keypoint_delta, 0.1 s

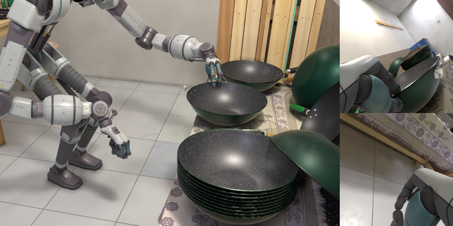R -224 1013 1475, -1 99 -10, 77 -6 -63, 0, tips 24 46 133, 27 70 135, 9 56 78. L 235 701 1674, 12 74 -66, -12 67 73, 0, tips 22 -50 152, 31 -67 155, 6 -69 154. Base. Camera 1347, 1 46 89, 100 -2 0

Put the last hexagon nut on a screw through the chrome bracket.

R500500500t501504498i500497498m500500500 L476501501512499502514499503t502479491i498516493m501507496 B500500500
